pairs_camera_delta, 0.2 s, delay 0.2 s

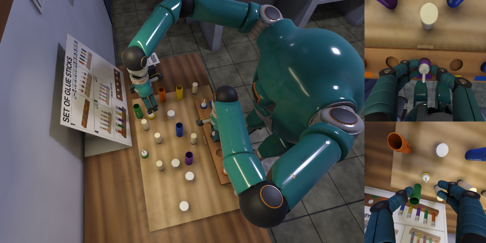R -140 -71 809, 2 50 87, 54 73 -43, 49, tips 0 -34 145, 12 33 147, -12 33 146. L 129 44 797, 1 49 87, -22 -85 48, 22, tips 0 19 145, 12 -19 147, -12 -20 146. Base. Camera 780, -1 -49 -87

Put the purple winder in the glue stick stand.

R: position x=+0 y=+0 z=+0 grip=-1 thumb thumb_x=+0 thumb_y=+0 thumb_z=+0 index index_x=+0 index_y=+0 index_z=+0 middle middle_x=+0 middle_y=+0 middle_z=+0 | L: position x=+0 y=+2 z=+3 rotation rx=+0.1 ry=+0.0 rz=+0.0 grip=-14 thumb thumb_x=+0 thumb_y=-11 thumb_z=-4 index index_x=+0 index_y=+9 index_z=-3 middle middle_x=+0 middle_y=+8 middle_z=-3 | base forward=+0 left=+0 turn_left=+0.0
